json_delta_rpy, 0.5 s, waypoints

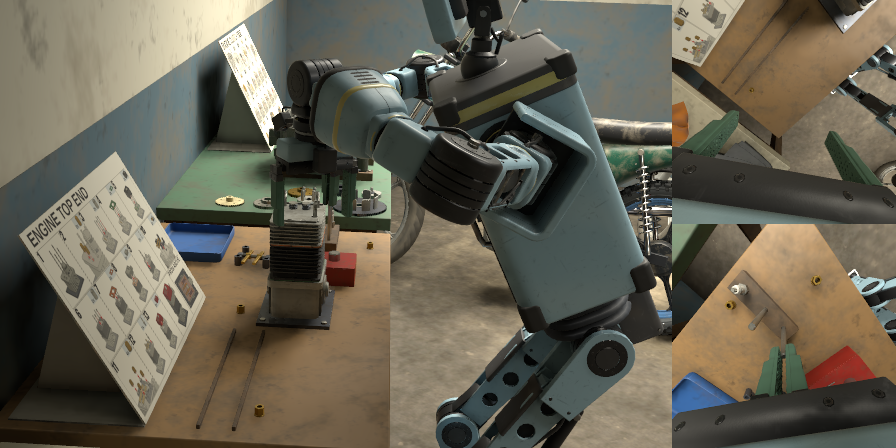R 400 -354 126, 0 0 -100, -86 50 0, 7. L 389 332 315, 0 0 -100, -86 -51 0, 110. Base. Camera 292 1693 760, 4 -95 -32, -100 -6 3

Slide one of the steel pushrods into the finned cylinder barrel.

{"right": {"position": {"x": 1.8, "y": 9.4, "z": 99.8}, "rotation": {"roll": 0.2, "pitch": 0.0, "yaw": 2.8}, "grip": 0.00}}
